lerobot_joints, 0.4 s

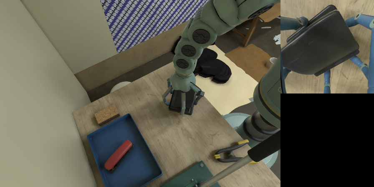R joints 58 19 -29 22 54 12 -7, 416 -241 66, 1 0 -100, 69 -72 1, 104, tips 0 -68 191, 61 -20 191, 32 43 192, -31 43 191, -60 -19 191. Torso joints 261. Camera 681 66 774, -15 -52 -84, -88 47 -13
{"j1.pos": 58.2, "j2.pos": 18.6, "j3.pos": -28.9, "j4.pos": 21.5, "j5.pos": 53.7, "j6.pos": 12.0, "j7.pos": -6.7, "grip.pos": 57, "thumb_x.pos": 0.0, "thumb_y.pos": -67.9, "thumb_z.pos": 190.6, "index_x.pos": 60.8, "index_y.pos": -19.7, "index_z.pos": 191.3, "middle_x.pos": 31.6, "middle_y.pos": 43.5, "middle_z.pos": 191.6, "ring_x.pos": -31.3, "ring_y.pos": 43.1, "ring_z.pos": 191.2, "little_x.pos": -59.8, "little_y.pos": -19.4, "little_z.pos": 191.1, "t1.pos": 261.3}

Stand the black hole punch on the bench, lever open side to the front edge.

{"j1.pos": 46.9, "j2.pos": 18.2, "j3.pos": -22.4, "j4.pos": 25.8, "j5.pos": 62.3, "j6.pos": 9.1, "j7.pos": -48.4, "grip.pos": 49, "thumb_x.pos": 0.0, "thumb_y.pos": -24.1, "thumb_z.pos": 184.7, "index_x.pos": 3.8, "index_y.pos": -17.8, "index_z.pos": 179.3, "middle_x.pos": 37.6, "middle_y.pos": 20.5, "middle_z.pos": 188.5, "ring_x.pos": -36.3, "ring_y.pos": 18.1, "ring_z.pos": 188.3, "little_x.pos": -2.8, "little_y.pos": -16.4, "little_z.pos": 178.1, "t1.pos": 262.3}
